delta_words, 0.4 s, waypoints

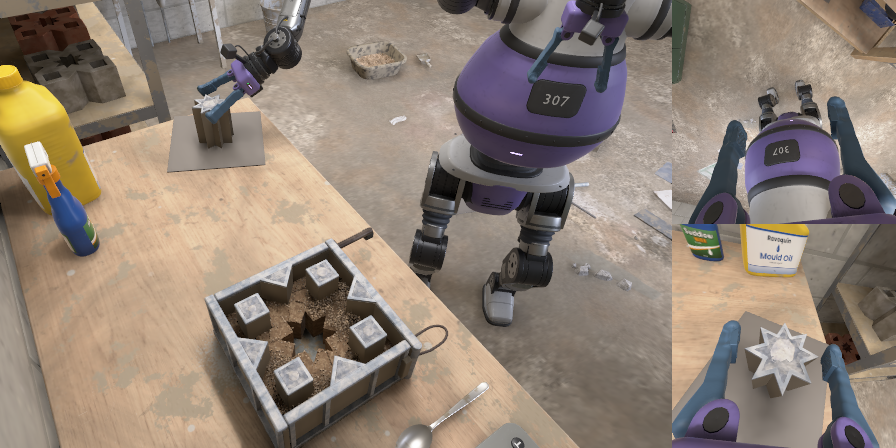R -268 586 914, -81 50 -30, -34 0 94, 100. L 420 398 734, 0 100 0, -98 0 20, 100. Camera 1570, 3 73 68, 100 -4 0

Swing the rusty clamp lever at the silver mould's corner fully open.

R right 3 up 33 near 3 ccw 1 L right 0
